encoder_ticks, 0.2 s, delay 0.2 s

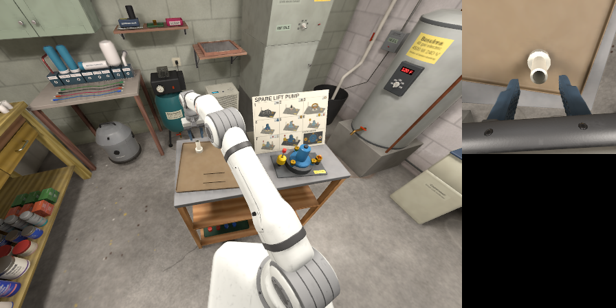R joints -32 61 49 0 70 9, 680 384 117, 0 0 -100, -40 92 0, 49. Torso joints 500. Base. Camera 3 156 730, 67 4 -74, 6 -100 0
1686,2739,2609,2045,2843,2145,49,500,0,0,2048

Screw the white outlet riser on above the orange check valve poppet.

1686,2740,2614,2046,2835,2146,49,500,0,0,2048
